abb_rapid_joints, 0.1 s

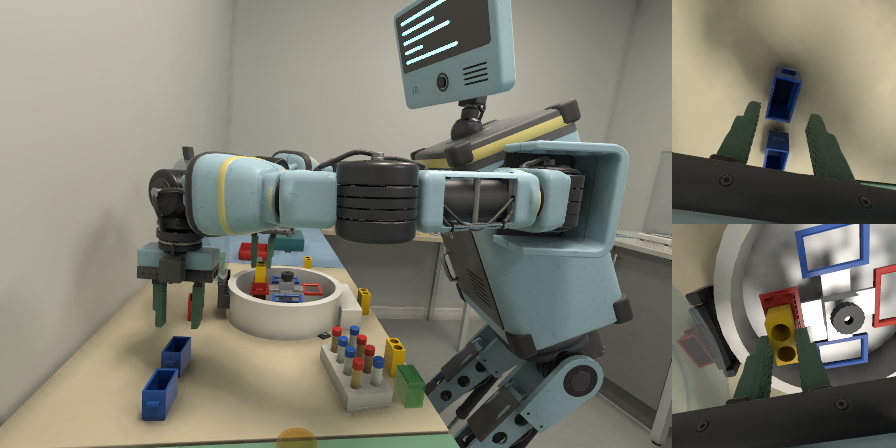R joints 113 2 -86 67 -96 91 145, 557 33 124, 1 1 -100, -98 -17 -1, 22. L joints 114 33 -93 62 90 -85 -56, 640 282 91, 0 0 -100, -100 -9 0, 44. Torso joints 395. Base. Camera 415 819 366, -3 -99 -17, -99 1 10
T_ROB_R: MoveAbsJ [113.3,1.9,-85.7,67.0,-95.9,91.5,144.8], vmax, fine, tool0;
T_ROB_R: g_MoveTo 22.3;
T_ROB_L: MoveAbsJ [114.2,32.8,-92.6,62.3,89.6,-84.9,-55.5], vmax, fine, tool0;
T_ROB_L: g_MoveTo 44.3;
Set_torso [395.2];
Set_base [0.0,0.0,0.0];

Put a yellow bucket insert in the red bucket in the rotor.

T_ROB_R: MoveAbsJ [110.8,1.7,-87.3,66.1,-97.6,89.0,144.3], vmax, fine, tool0;
T_ROB_R: g_MoveTo 13.6;
T_ROB_L: MoveAbsJ [114.3,32.5,-92.6,61.7,89.6,-84.9,-55.8], vmax, fine, tool0;
Set_base [0.0,-0.1,0.0];
